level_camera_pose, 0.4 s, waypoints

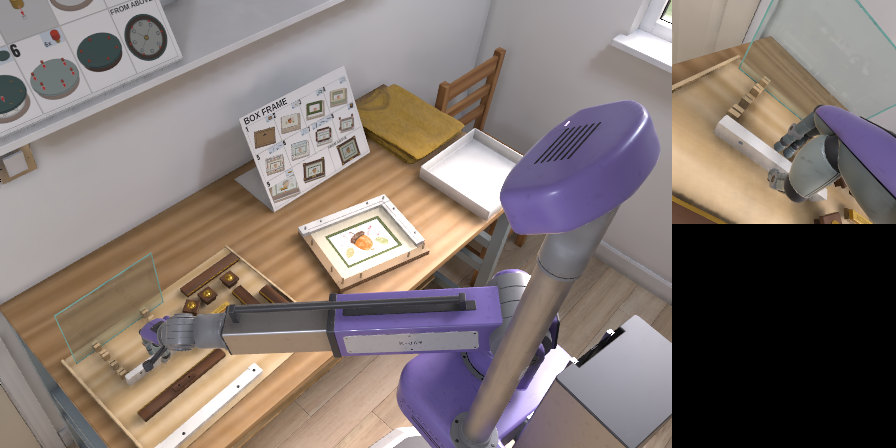R -342 1348 805, 0 100 1, -72 0 69, 23, tips 15 28 122, 24 66 123, 6 67 123, -9 32 78, -18 32 70. Base. Camera 1390, 5 73 68, 100 -6 0
R415837451500600501428500569023t500500500i500500500m500500500r500500500l500500500 B500500500

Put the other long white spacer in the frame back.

R415838451500600500428499569020t500503500i500497500m500497500r500499500l500500501
